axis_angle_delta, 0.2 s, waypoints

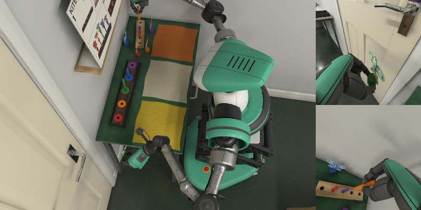R 591 -527 956, 0 0 -100, 98 -17 0, 3, tips 15 36 124, 24 52 125, 6 56 126, -10 42 58, -21 40 52. L 516 304 883, 58 -22 -78, -37 -93 -1, 11, tips 15 -29 124, 15 -64 125, 6 -45 62, -10 -43 56, -22 -42 51. Base. Camera 278 706 2293, 8 -44 -89, -99 -14 -2

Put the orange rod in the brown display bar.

right position: -0.6 3.6 0.5; rotation: 0.00 0.01 1.00 1.5; gripper: 0.0; thumb: 0.0 0.7 -0.2; index: -0.1 -0.3 -0.1; middle: 0.0 -0.4 -0.2; ring: 0.0 0.0 0.0; little: 0.0 0.0 0.0
left position: 0.0 0.0 0.0; gripper: 0.0; thumb: 0.1 -1.2 -0.3; index: 0.2 1.2 -0.3; middle: 0.0 0.0 0.0; ring: 0.0 0.0 0.0; little: 0.0 0.0 0.0
base: 0.0 0.0 0.0
